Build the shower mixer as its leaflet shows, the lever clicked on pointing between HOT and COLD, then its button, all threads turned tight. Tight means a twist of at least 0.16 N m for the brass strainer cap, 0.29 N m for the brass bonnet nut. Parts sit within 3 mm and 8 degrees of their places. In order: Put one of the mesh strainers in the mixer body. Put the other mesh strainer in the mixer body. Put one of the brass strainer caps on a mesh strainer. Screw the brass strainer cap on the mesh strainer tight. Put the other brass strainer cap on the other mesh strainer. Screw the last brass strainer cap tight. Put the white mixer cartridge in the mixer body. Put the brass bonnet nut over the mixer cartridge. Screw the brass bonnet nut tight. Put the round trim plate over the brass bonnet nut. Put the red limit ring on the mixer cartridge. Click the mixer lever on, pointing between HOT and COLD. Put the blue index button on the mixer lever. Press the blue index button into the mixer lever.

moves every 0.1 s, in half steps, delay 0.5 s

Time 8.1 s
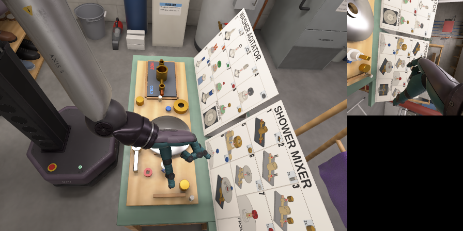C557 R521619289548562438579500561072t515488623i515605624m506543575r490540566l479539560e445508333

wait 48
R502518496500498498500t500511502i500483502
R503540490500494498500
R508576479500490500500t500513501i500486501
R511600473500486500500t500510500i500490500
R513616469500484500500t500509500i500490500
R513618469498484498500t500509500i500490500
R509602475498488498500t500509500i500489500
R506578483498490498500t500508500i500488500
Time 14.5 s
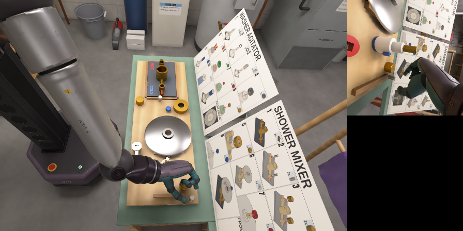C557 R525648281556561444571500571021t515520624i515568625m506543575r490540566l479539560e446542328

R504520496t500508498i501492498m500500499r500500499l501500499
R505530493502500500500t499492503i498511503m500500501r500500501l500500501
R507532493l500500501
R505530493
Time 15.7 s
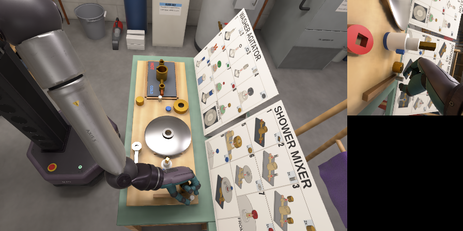C557 R527656279556562445571499571012t515527624i515566625m506543574r490540566l479539560e444553330

hold
Ri500496500
Rt500504500i500496500
Rt500504500i500496500
Rt500504500i500496500
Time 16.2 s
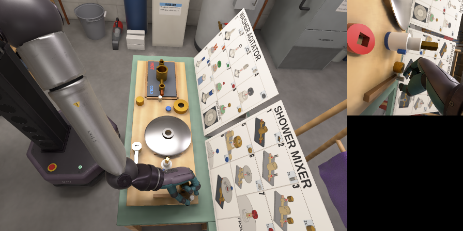C557 R527656279556561444571499571012t515528624i515566625m506543574r490540566l479539560e444554330

Rt500500499i500499500
Rt501504498i501496498m500500499r500500499l500500499
Rt501509497i501491497m500500497r500500497l501500498
Rt501513496i502489496l501500497
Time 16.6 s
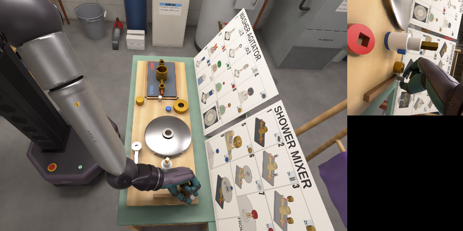C557 R527656279556561444571499571004t515534624i515562625m506543574r490540566l479539560e444554330

Rm500500497r500500497
Rm500500497r500500497l501500497
Rm500500497r500500497
Rm500500497r500500497l500500498
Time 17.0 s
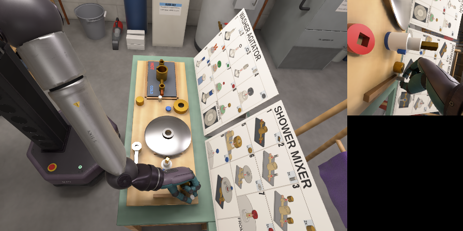C557 R527656279556561444571499571002t515535624i516560625m506543574r490540566l479539559e444554330

Rm500500497r500500497l500500498
hold
Rm500500497r500501498l500501498
R498490504
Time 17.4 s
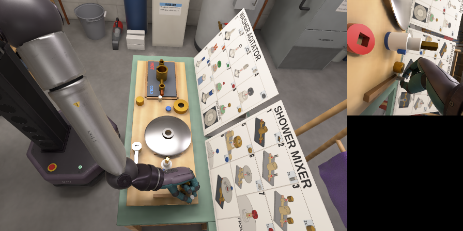C557 R527656279556561444571499571000t515536624i516559625m506544570r490540562l479539556e444554330

R497470508
R495446525t502512497m500501498r499501499l500501499
R488426556500494500500e515388490
R481420588500490500500
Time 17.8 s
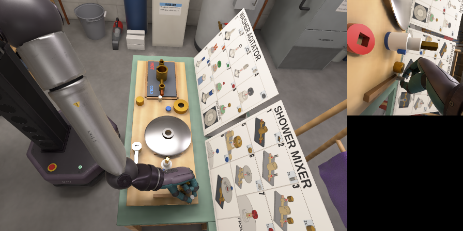C557 R527656279556561444571499571000t515536624i516559625m506544566r491540559l479539553e444554330

R476424615500484500500t502511496r500501499l500501499
R472434634500482500500
R471444644500480500500
R469454650500480500500
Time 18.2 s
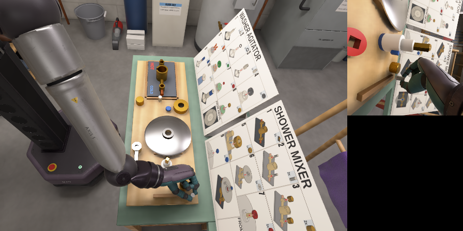C557 R527652281556561444571499571001t515536624i516559625m506544564r490541557l479540552e445550330

R469462652500480500500
R468468654500480500500
R468472654500480502500e516446535
R468476654500480500500
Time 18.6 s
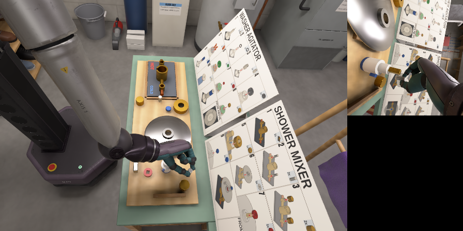C557 R524641297560561449565499576001t516537624i516560625m506545563r490542556l478542551e448531330

R467478652500480500500
R467484652500478500500
R470486654500478500500
R470490654500478500500
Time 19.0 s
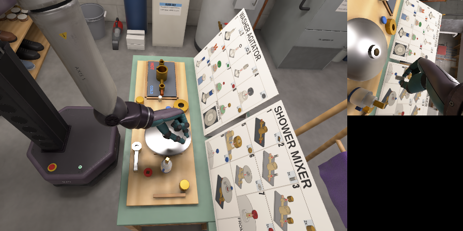C557 R520635320565561455557500582001t516536624i516560625m506545563r490542556l478542551e450518335

R470492654500478500500
R467496652500480500500
R468498654502480500500e530502553
R467502652502480500500e530508553
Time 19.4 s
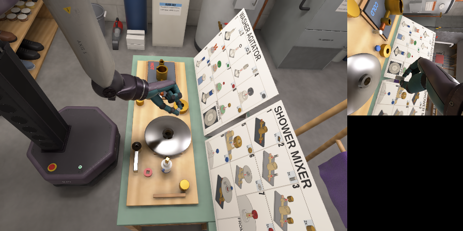C557 R515632344569561462548500588001t516536624i516560625m506545563r490542556l478542551e453512341

R467506652502480500500e530516555
R467512652500480500500e535522567
R469518652500480500500e535530571
R469528648500480500500e536540573
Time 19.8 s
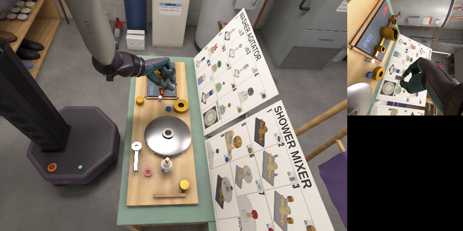C557 R511631368573561470538500593001t516536624i516560625m506545563r490542556l478542551e458509349

R470540640500480500500e533552571
R474548619500482500500
R481552588
R486546556500492500500
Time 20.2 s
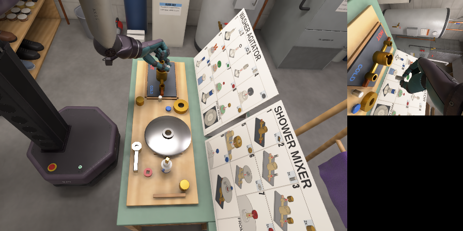C557 R507632391576561478528499596001t516536624i516560625m506545563r490542556l478542551e462511358

R493532527
R495516511
hold
hold
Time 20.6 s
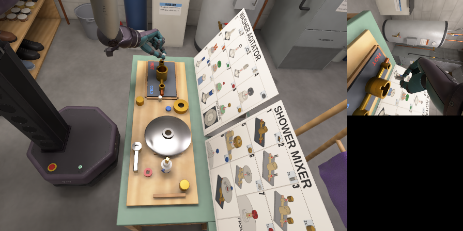C557 R503638413578561486518500598001t516536624i516560625m506545563r490542556l478542551e468518369

hold
hold
hold
R498498496
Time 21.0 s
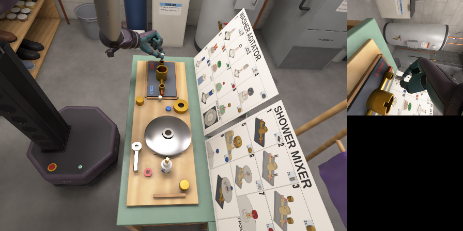C557 R502643418578561487516500599001t516536624i516560625m506545563r490542556l478542551e470525373

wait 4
R498504496506500497500
R497510494508500495500
R497516494508500495500
R498518496506500495500
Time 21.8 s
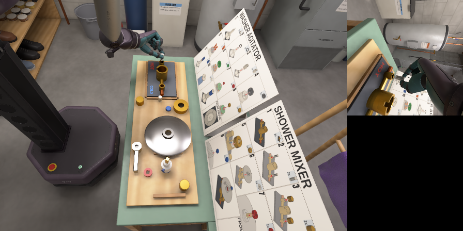C557 R501643418578561488516500599001t516536624i516560625m506545563r490542556l478542551e470525373

R498518498
R498520498
R496524498
R498528498
R498524500
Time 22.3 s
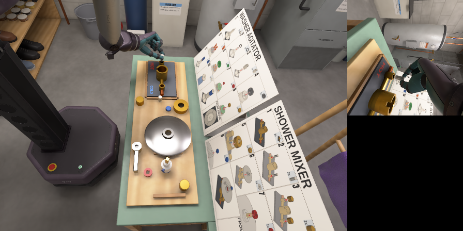C557 R501645417579560489516497599001t516536624i516560625m506545563r490542556l478542551e470527372

hold
hold
hold
hold
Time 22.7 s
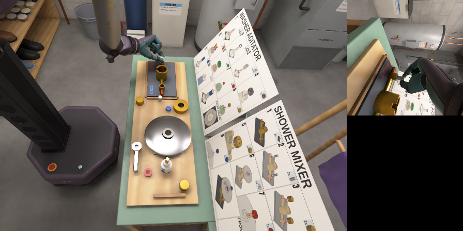C557 R501648417580560490516495599001t516536624i516560625m506545563r490542556l478542551e470531371

Rt501508497i501492497r500501500
Rt500503499i500497499
Rt500499500i500501500r500499500
Rt500497500i500503500r500499500
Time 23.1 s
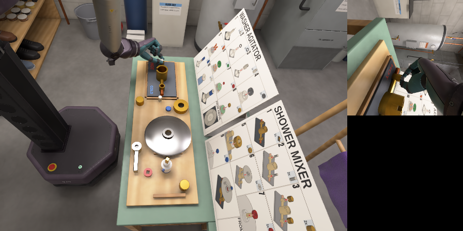C557 R501651417580560490516495599001t516536624i516560625m506545563r490542556l478542551e470534372

Rt500495500i500505500
Rt500492500i499507500m500498503r500500503l500499504
Ri499504500m500497505r500499504l500499503
Rm500499509r500499507l501498506
Rm500500503l500499503
Rm500502505r500500504l500500503
R498496498i500499501l500500502
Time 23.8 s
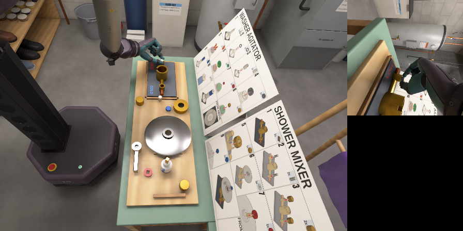C557 R501651417580560490516495599006t515533624i516563625m506545563r490542556l478542551e470534372

R494482497500502500500r500500502
R491466491500508502500m500500502
R491452471500528504500l501500501
R493444448501552508500e491458473
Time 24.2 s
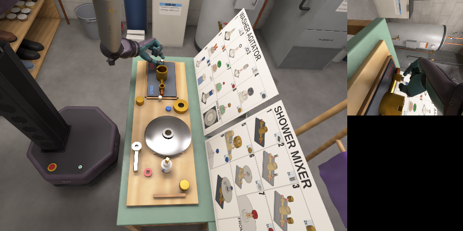C557 R501651417580560490516495599013t515527624i515567625m507543570r490540563l478539556e470535372

R496450426501574510500
R501460411501586512500
R504474403503592512500
R506484401505594512500e491492469
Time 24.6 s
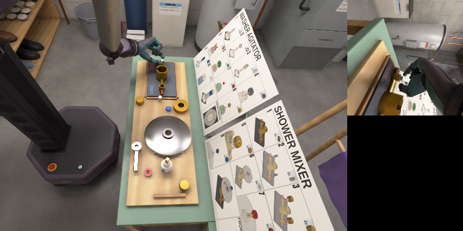C557 R501649417579560489517495598014t515527624i515567626m507544573r490540565l478539558e470533372

R507494397507596511500e488506463
R509504396507596511500e488514461
R509518396509594509500
R510530402509590509500
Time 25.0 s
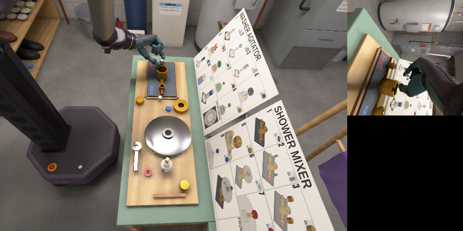C557 R500642407569564466547496588014t515527624i515566626m507543574r490541566l479539559e468527367

R508538419509572505500
R506540441506552503500
R502532466504530502500
R500518482
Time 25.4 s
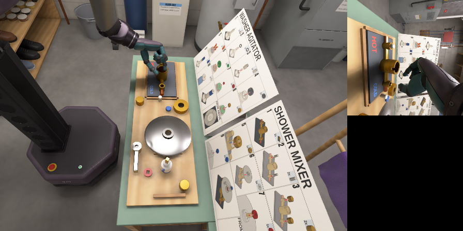C557 R501640390541569440584498555014t515527624i515566626m507543574r490541566l479539559e467526362

hold
hold
hold
R500512496t500501500
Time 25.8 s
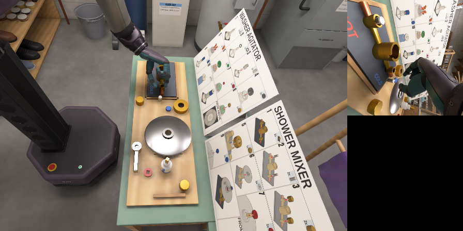C557 R501646377512573432599500517014t515527624i515566626m507543574r490541566l479539559e465531358

R501524492e498526496
R501534490
R499536488
R499532490
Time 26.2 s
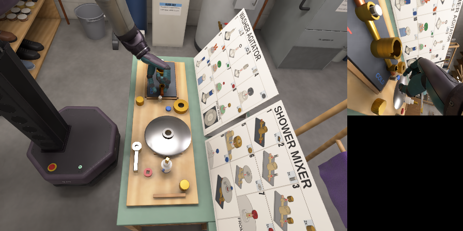C557 R501648374507573433599500510014t515527624i515566626m507543574r490541566l479539559e465533357

R499526490
R499518494
hold
hold
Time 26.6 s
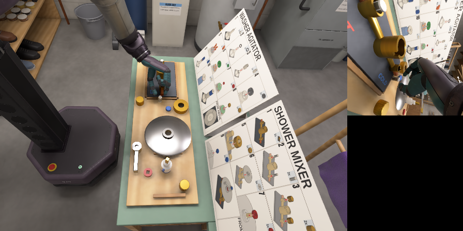C557 R502652373507573432599500510013t515528624i515566626m507543574r490541566l479539559e465536357

hold
hold
Rt500503501i501494500
hold
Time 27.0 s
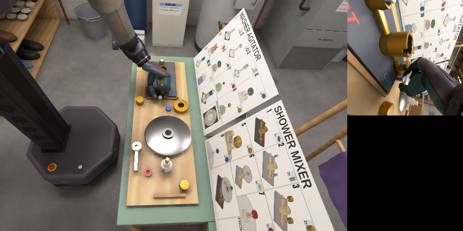C557 R502656372507573432599500510013t515528624i515566626m507543574r490541566l479539559e465540357

Rt500504500i500493499
Rt500506500i500493500
Rt500506500
Rt500503500
Rt500504498i501494497
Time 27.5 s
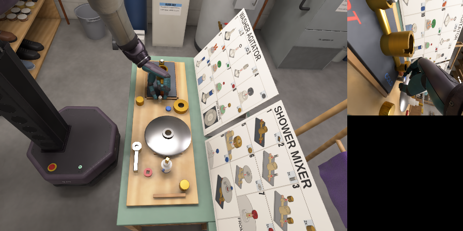C557 R502656372507573432599500510010t515529625i516564626m507543574r490541566l479539559e465540357

Rt501509496i502490495m500500497r500500497l500500498
Rt501513495i502487494
Ri502488496m500500497r500500497l501500497
Rm500500497r500500497
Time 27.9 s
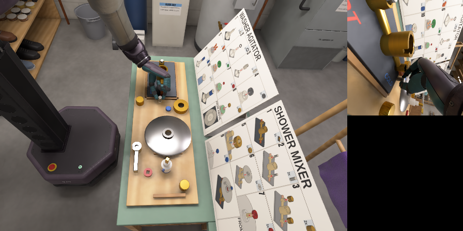C557 R502656372507573432599500510003t515533625i516558627m507543574r490541566l479539559e465540357

Rm500500497r500500497l501500498
Rt502512497m500500497r500500497l500500498
hold
Rm500500497r500500497l500500498
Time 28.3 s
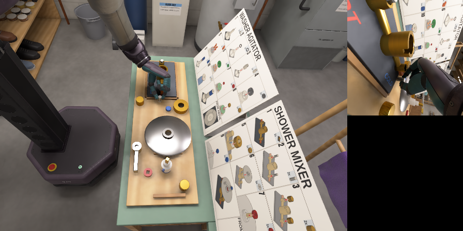C557 R502656372507573432599500510002t515533624i516557625m507544572r490540563l479540557e465540357

R498496500
R498482500
R498466502m500500497r499501498l500501499
R499442512500496500500e502452496
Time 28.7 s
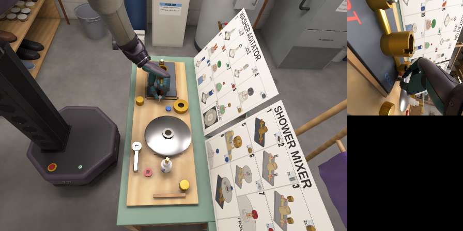C557 R502656372507573432599500510002t515534624i516557625m507544568r490540560l479540554e465540357

R503426526500492500500e500440498
R503428546500488500500m500501499r500502499l500501499e503448508
R506444560500486500500
R504470560500486500500
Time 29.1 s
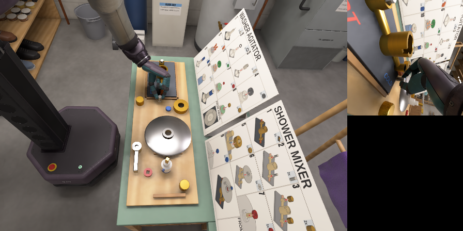C557 R502655372507573432599500510002t515534624i516557625m507544566r491540558l479540553e465540357

R505490550498488500500
R501502532
hold
R499502506
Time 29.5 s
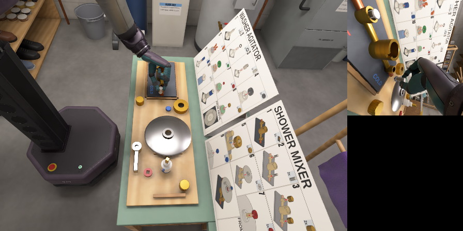C557 R502645376510574433599500514002t515534624i516557625m507545563r490542556l478541551e465532357

hold
hold
R498504498502500496500
R498508498501500494500
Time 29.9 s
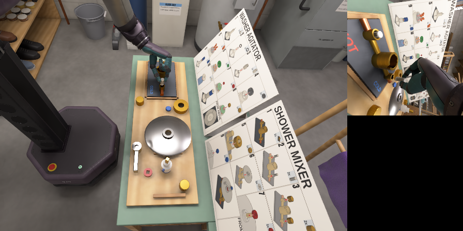C557 R503643384514573433598500520002t515534624i516557625m507545563r490543556l478542551e467530361

R498514498501500494500
R498516498
R498518498
R498520498
R498526500
R498528500e500528504
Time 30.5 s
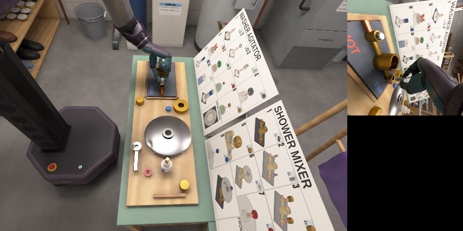C557 R503644384515573433598499520002t515534624i516557625m507545563r490543556l478542551e467531362

R498524500e500524502
Re498520496
hold
hold
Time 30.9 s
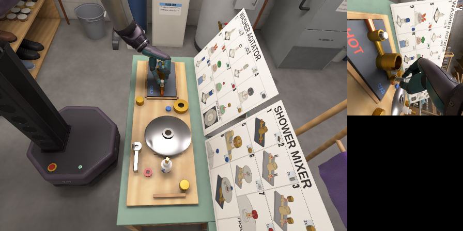C557 R503647384516573433598497520002t515534624i516557625m507545563r490543556l478542551e467534362

hold
hold
Rt502509498i502491497
Rt501503499i501497499
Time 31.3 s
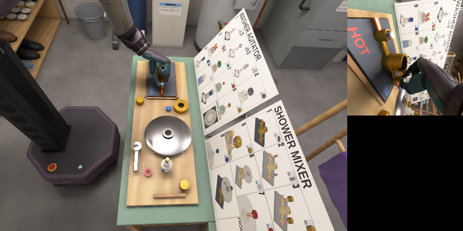C557 R504651384516573433598497520002t515534624i516557625m507545563r490543556l478542551e467537363

Rt500499500i500501500
Rt500497500i499503500
Rt500495500i499505500
Rt500492500i499510500m500498503r500500503l500499501
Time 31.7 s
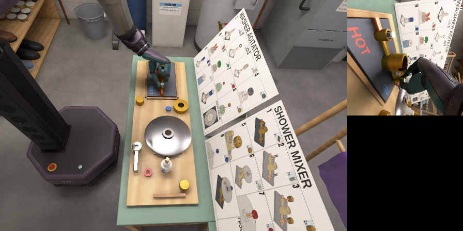C557 R504651384516573433598497520002t515534624i516557625m507545563r490543556l478542551e467538363

Rt500494500m500497505r500499504l501498505
Rt500498500i499504500m499500506r500498507l500499504
Rt500501500m499500504r500499504l500499503
Ri500499500r500501503l500500502
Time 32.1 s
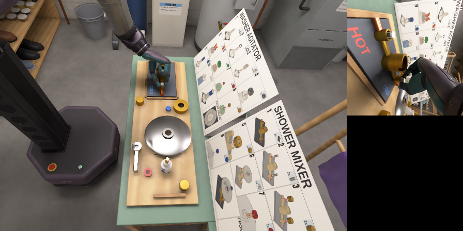C557 R503651384516573434598497520006t515531624i516559626m507545563r490543556l478542551e467538362

R498496500m500500502r500500502
R498490500m500500502l501500502
R498480502m500500502r500500502
R496468504m500500502r500500502l500500502
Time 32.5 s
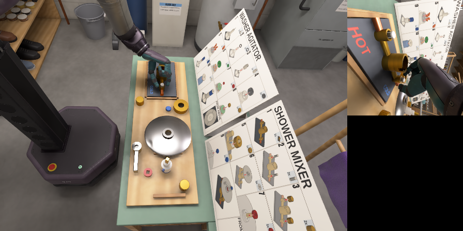C557 R503651384516573434598497520015t515525624i515568626m506543568r490541562l478540555e467538362

R496460504m500500502r500499501
R496466504m500500502r500499501
Rm500501502
hold
hold
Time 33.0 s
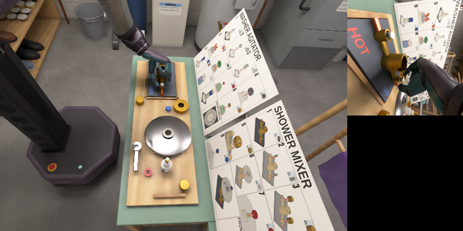C557 R504650384516573434598497520014t515526624i515568626m506543571r490541564l479539558e467537362

hold
hold
Rt500496501i500505501m500500505
Rt500485502i501517502m499504521
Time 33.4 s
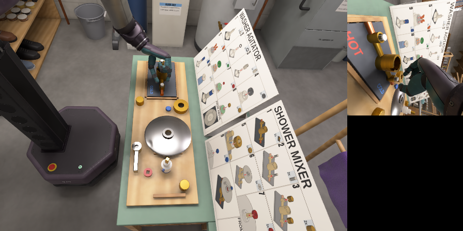C557 R503645385516573434598497521014t515526624i515568626m506543573r490540566l478540559e467533362

Rt500471501i504529501m498525543
Rt500467498i508530498m497548545
Rt500476496i506521496m501549528
Ri505510497m502539507
Rm502521500
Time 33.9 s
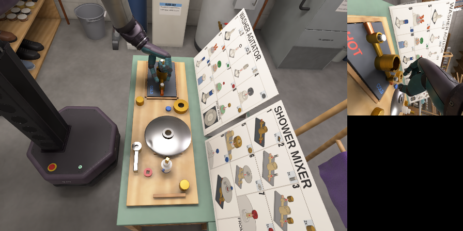C557 R503645385516573434598497520018t515524625i515571626m506543577r490540566l478540559e467532362

hold
Rt500502501i500499500m501500500
R493498493506504499500t500517501i500489500m500489499
R484498486514508503500
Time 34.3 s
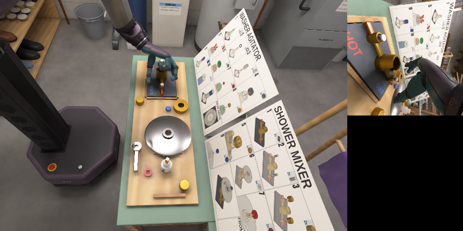C557 R503645385516573434598497520092t515490624i522603625m505591626r490540566l478540559e467532362

R471498473527514505500i500492499m500488500
R458498460539520506500t500511500i500491499m500487500
R451498451549526507500t500514500i500488500m500488500e444478389
R446500447557530506500i500488500m500488500e429478375
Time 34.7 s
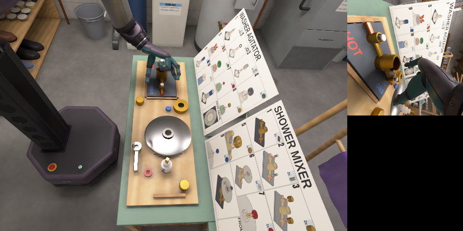C557 R503645385516573434598497520096t515489623i523601626m506604626r490540566l478540559e467532362

R444502445561532504500t500504500i500494500m500490500e414484368
R442504446562534502500t500502500i500495500m500495500e400494368
R442506448560534500500t500499500i500499500m500501500e388504371
R442508448558532498500t501504500i500497500m500499500r500500499
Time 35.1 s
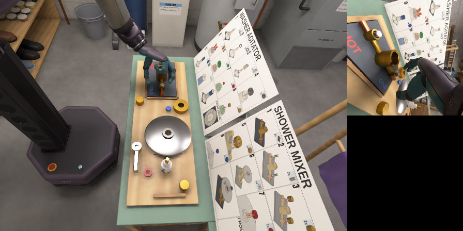C557 R499645382510582443599497513064t515509624i523587625m506587625r490540566l478540559e465530356

R449514455550528497500t500499500i501500500m501500500r499500500
R460516466540522496500t500504500i500497500m500497500r500500499
R474516479526514495500t500501500i500499500m500499500r500500501
R485510490514508497500t500506500i500497500m500498500r500500499
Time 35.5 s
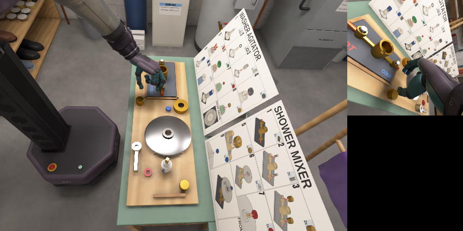C557 R490646374500596471600498495045t515517624i523577625m506577625r490540566l478540559e453528336

Rt500499500i500499500r500500501
Ri500501500
Ri500501500
Rt500499500
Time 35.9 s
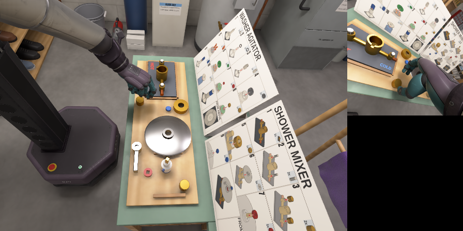C557 R483648369499600496598500480042t515519624i524575625m506576625r490540566l478540559e436530320

Rl501499501
R500508500
R500522500
R498532500
